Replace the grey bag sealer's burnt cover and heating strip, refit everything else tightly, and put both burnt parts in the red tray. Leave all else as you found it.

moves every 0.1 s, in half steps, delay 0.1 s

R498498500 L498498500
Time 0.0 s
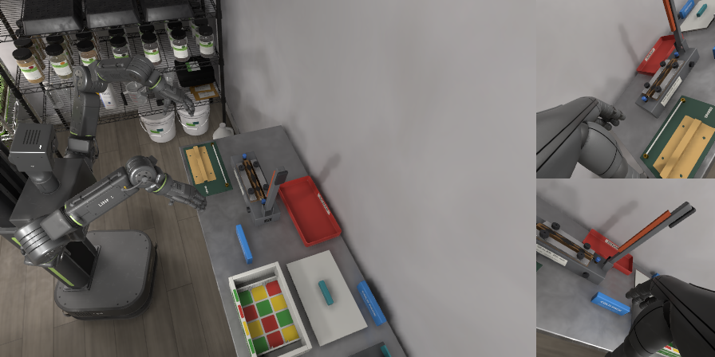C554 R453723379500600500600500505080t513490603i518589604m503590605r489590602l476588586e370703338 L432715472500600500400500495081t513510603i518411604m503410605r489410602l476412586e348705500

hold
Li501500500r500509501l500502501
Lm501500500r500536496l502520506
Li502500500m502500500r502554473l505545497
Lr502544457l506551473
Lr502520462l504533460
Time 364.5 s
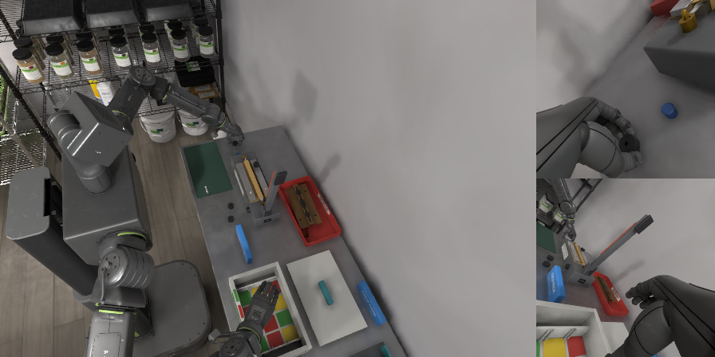C554 R510737310517589541535455582080t513489603i518589604m503589605r489590602l476588586e430713240 L483782498500600500401500483016t513475604i520446605m505445605r492466553l482467548e397698490

L498496499r500500498l501500498
L500470497500494500500m500511496r500500498
L500440494500488500500
L503416471500470500500r500500498l500500498
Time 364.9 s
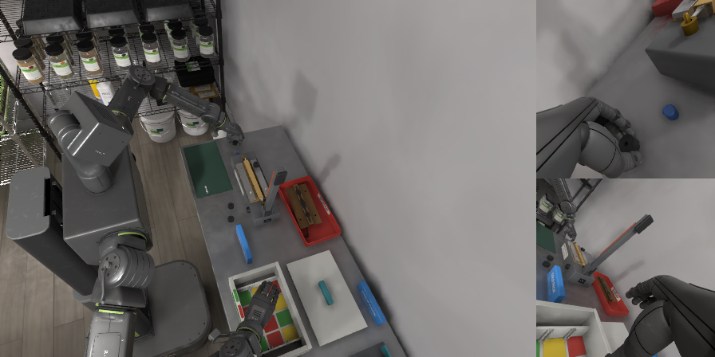C554 R510737310517589541535455582080t513489603i518589604m503589605r489590602l476588586e430713240 L483780498500600500402500482016t513475604i520447605m505446605r492467550l483467546e396698490

L508408447502452501500
L514418415502436501500
L520434396501430498500
L524450382501428498500t501480493r499499499l500499499
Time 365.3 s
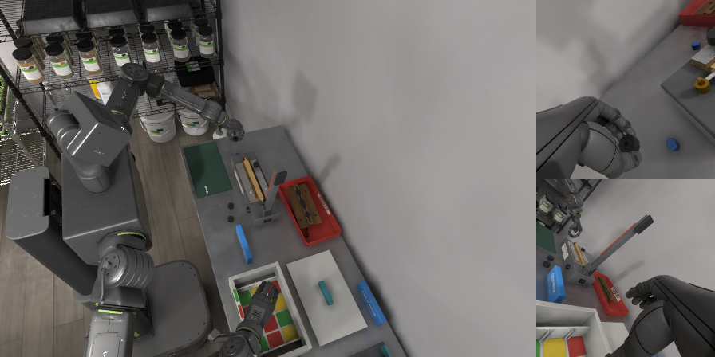C554 R510737310517589541535455582080t513489603i518589604m503589605r489590602l476588586e430713240 L484766488499600500410499456016t513475604i520447605m505446605r492467549l482467544e393695490

L524458376501428498500e606486490
Re500492500 L524460373500430500500e632466478
L525462369497430500500e661416456
L522472375499432502500e676376426
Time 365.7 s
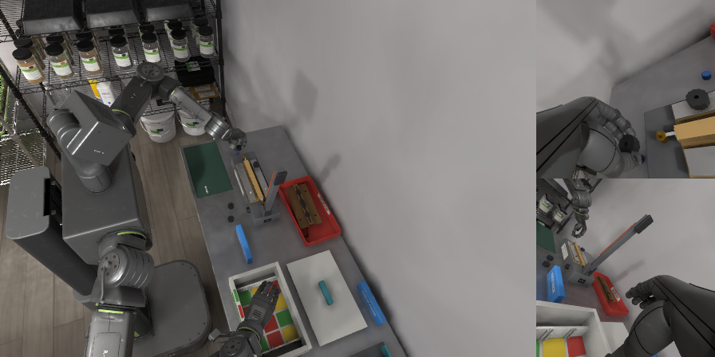C554 R510737310517589541535455582080t513489603i518589604m503589605r489590602l476588586e430712240 L488759468500600500436500424016t513475604i520447605m505446605r491466548l482466543e407693489

L518482389502436501500r500499499l500499500e675368396
L511504422503450503500e634402401
L505524451502466501500e593446421
L500528479e552480455
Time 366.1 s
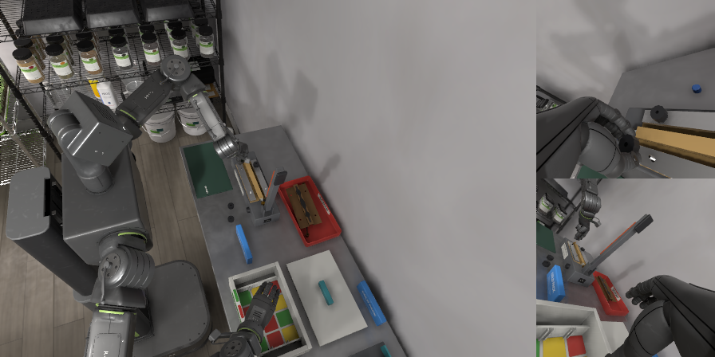C554 R510737309517589542535455582080t513489603i518589604m503589605r489590602l476588586e430712240 L492757450500600500465500406016t513475604i520447605m505446605r491465547l482465543e435675475

L497518495499492502500
hold
L497502500
hold
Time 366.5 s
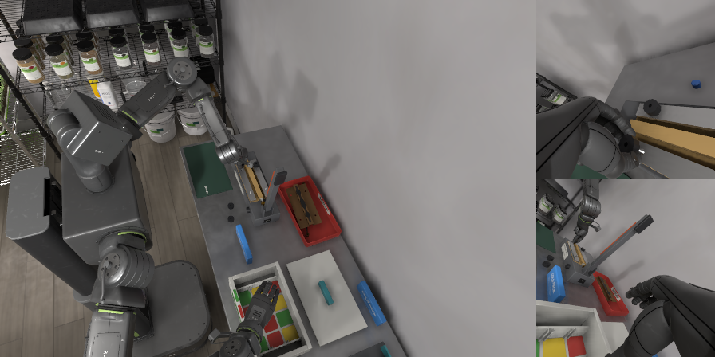C554 R510737310517589541535455582080t513489603i518589604m503589605r489590602l476588586e430712240 L492760449500600500470500405016t513475604i520447605m505446605r491465547l482465543e441672470

hold
hold
hold
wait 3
L499506502
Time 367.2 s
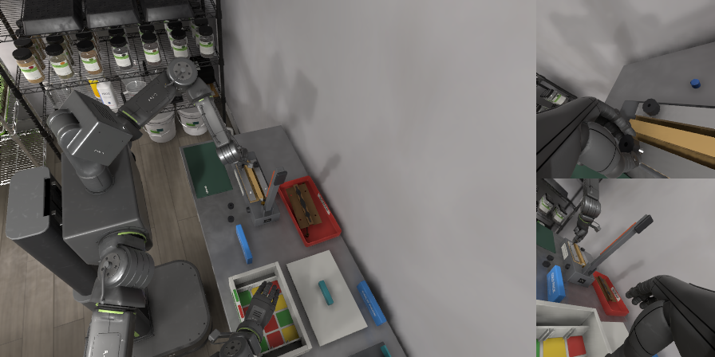C554 R510737309517589542535455582080t513489603i518589604m503589605r489590602l476588586e430712240 L492760449500600500470500405016t513475604i520447605m505446605r491465547l482465543e441672470

L499514502
L499518502
L499516502
L499510502
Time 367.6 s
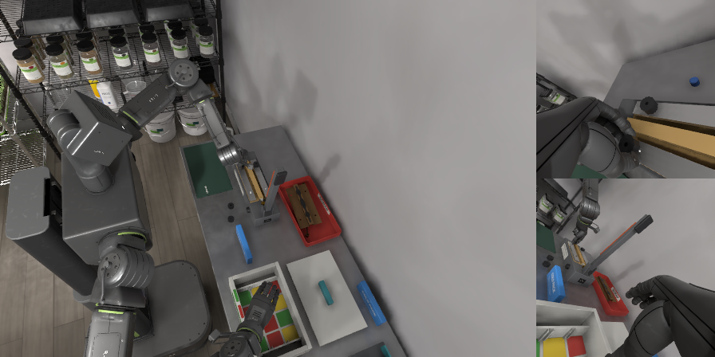C554 R510737309517589542535455582080t513489603i518589604m503589605r489590602l476588586e430712240 L492762449499600500470500405016t513475604i520447605m505446605r491465547l482465543e442673470

L499508502
hold
L497502500
hold
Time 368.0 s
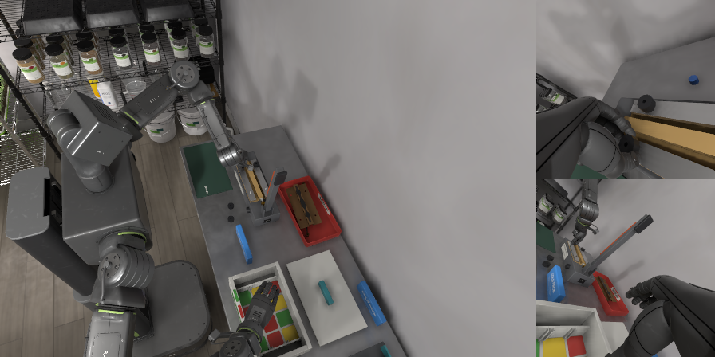C554 R510737309517589542535455582080t513489603i518589604m503589605r489590602l476588586e430712240 L492764449500600500470500405016t513475604i520447605m505446605r491465547l482465543e443674470

hold
L497500500
L497502500501508498500
L496502502501550498500
L494502500500596500500e431506554
L494500500499634502500e386540585
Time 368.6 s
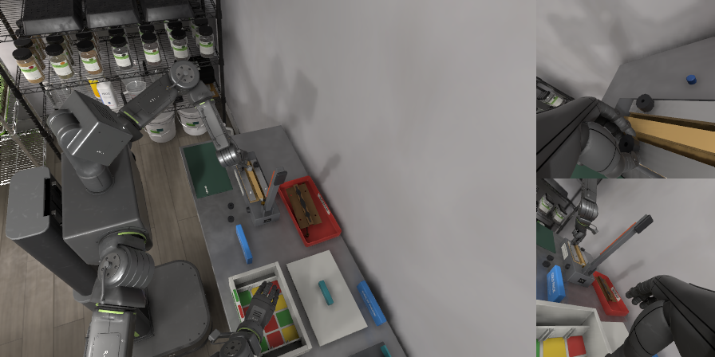C554 R510737309517589542535455582080t513489603i518589604m503589605r489590602l476588586e430712240 L492764449500600500464500407016t512475604i520447605m505446605r491465547l482465543e442675470

L494500500497646500500e356572596
L493500502498648499500e347590585
L493500505500646497500e370574558
L495500503501630496500e414542530
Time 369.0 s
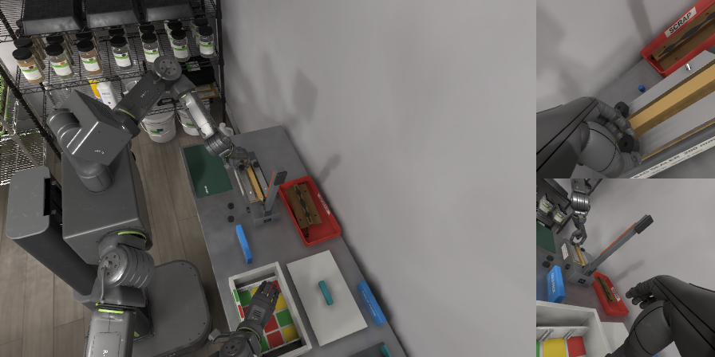C554 R510737310517589541535455582080t513489603i518589604m503589605r489590602l476588586e430712240 L492764449498600499408498460016t512475604i520447605m505446605r491465547l482465543e421683484

L496500502498610496500t502480493m500512495r500499500
L497500503497594497500
L499500504498588499500e508486496
L499500504500586497500
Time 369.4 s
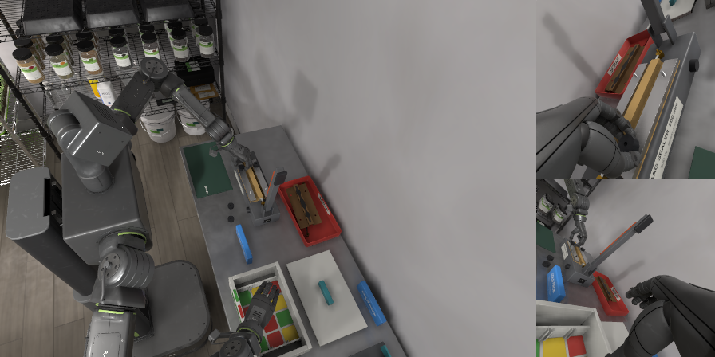C554 R510737309517589542535455582080t513489603i518589604m503589605r489590602l476588586e430712240 L492764449499600500404499529016t513474604i520446605m505445605r492464547l482465543e411686488

L499500504498586499500
L497500503498592499500
L497500503497610500500
L499500502497630500500e575538477
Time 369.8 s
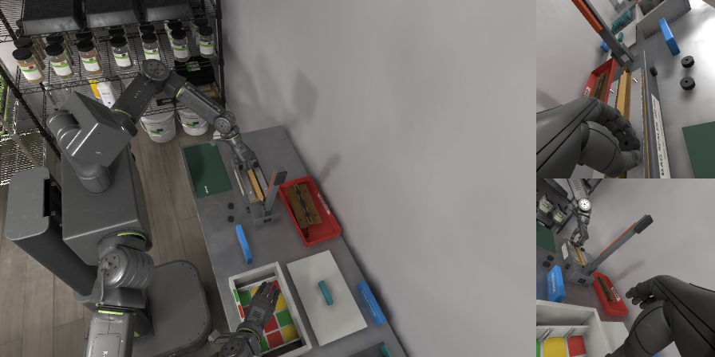C554 R510737309517589542535455582080t513489603i518589604m503589605r489590602l476588586e430712240 L492764449500600501430499571016t514474604i520446605m505446605r492464547l482465543e413690488

L499496502497644500500
L499490502497642500500
L499490502497604500500
hold
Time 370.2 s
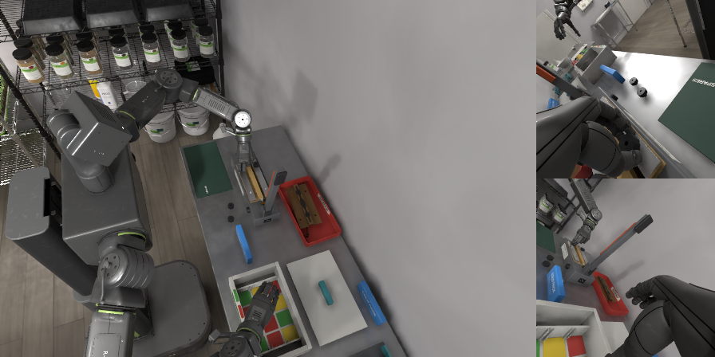C554 R510737309517589541535455582080t513489603i518589604m503589605r489590602l476588586e430712240 L492764449501600501499499600016t514474604i520446605m505445605r492464547l482465543e426695483

L497490500499520502500t499481493
hold
L497492500
hold
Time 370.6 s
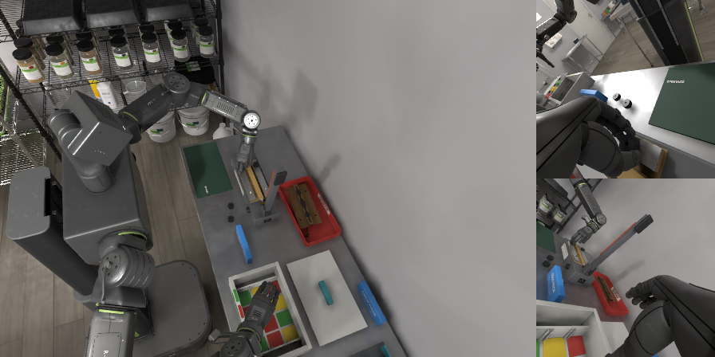C554 R510737310517589541535455582080t513489603i518589604m503589605r489590602l476588586e430712240 L492764449500600500524500597016t513474604i520446605m505445605r492464547l482465543e431697480

hold
L497496500t500485494i499509497m500511495
L497498500500498500500t500494498i500504499m500504498
Lt500501500i500499500m500499500
L497498500500490500500t500501500e499492502
L497500500500452500500t500501500i499498500m500498500e470490517
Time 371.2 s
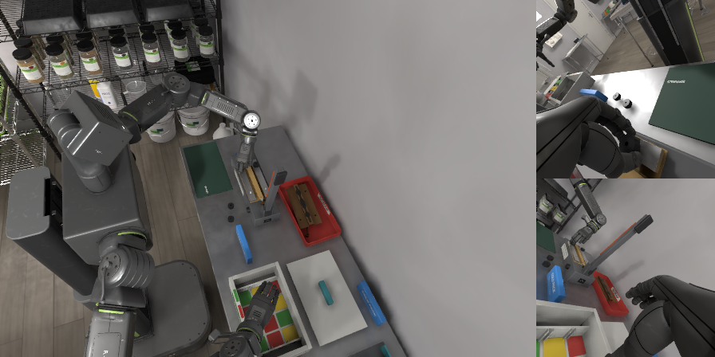C554 R510737309517589542535455582080t513489603i518589604m503589605r489590602l476588586e430712240 L492764449500600500523500597019t513476604i521445605m505444605r492464547l482465543e431697480

L497500500500406500500t500502500i500498500m500498500
L496500502500370500500t500505500i500495500m500495500r500500501l500500501e406480543
L494498500498356499500t500505500i500494500
L496496499498368499500m500498500r500502505l501502503
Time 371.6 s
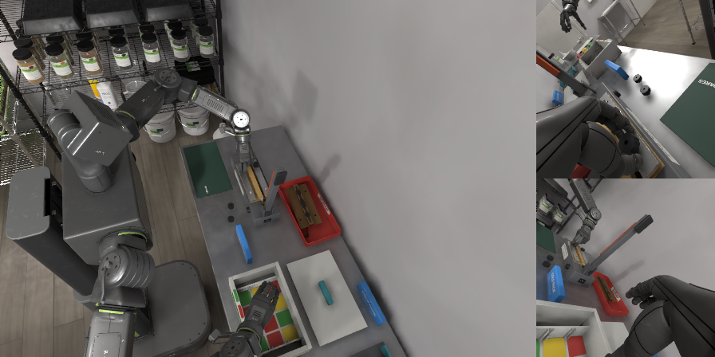C554 R510737310517589542535455582080t513489603i518589604m503589605r489590602l476588586e430712240 L492764450499600501471498596027t513479604i520440605m505440606r492464548l482465544e422695485

L498496496498386496500i500499500r500501503l500501503e450452513
L498496496498402496500i500501500l501502503e476454503
L497498495498408499500r500500502l501502503e478482505
L497498495497408500500m500499500l501501502e475520508
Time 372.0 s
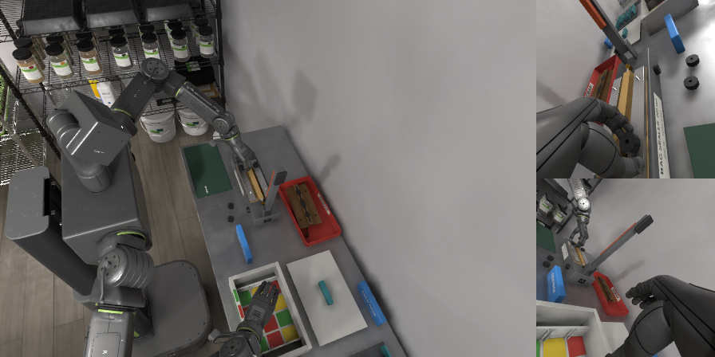C554 R510737309517589542535455582080t513489603i518589604m503589605r489590602l476588586e430712240 L492764450500600502418499557030t513482604i520438605m505440605r492465551l482467547e412688488

Re501498498 L500500497498406499500e475554508
L502498501500394497500r500500502l500500501
L502498504501376496500l500500501
L503496503503360497500m500498501r500500502e565530482
